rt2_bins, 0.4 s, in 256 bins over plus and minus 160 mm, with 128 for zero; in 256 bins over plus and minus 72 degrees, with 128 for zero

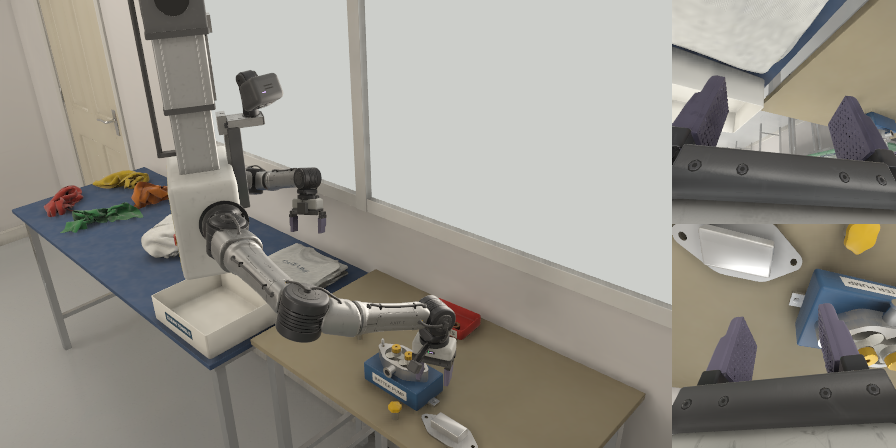R 471 -560 140, 0 0 -100, -79 61 0, 58. L 326 221 190, -14 -32 -94, 79 -61 9, 94. Base. Camera -3 -1705 1173, 19 87 -45, 97 -25 -6

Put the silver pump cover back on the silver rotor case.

0 137 95 107 128 128 210 97 128 128 128 128 128 128 0 128 128 128
